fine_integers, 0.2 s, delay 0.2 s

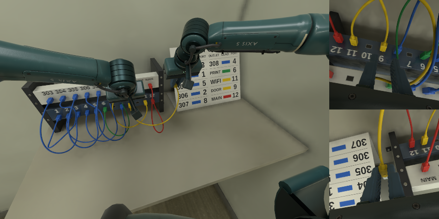R 542 -202 196, 52 0 -85, 1 100 0, 13. L 559 -20 145, 64 -1 -77, 2 100 1, 23. Base. Head -17 39. Camera 111 -26 445, 74 -23 -63, -30 -95 0
54205,-20221,19587,127,25950,0,1302,55866,-2000,14458,290,24449,4,2296,0,0,0,-3013,6810

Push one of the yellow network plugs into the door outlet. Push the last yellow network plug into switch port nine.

55065,-10791,18670,120,25942,7,693,51527,2947,19386,170,24463,43,2741,-2,-5,-2,-3007,6807
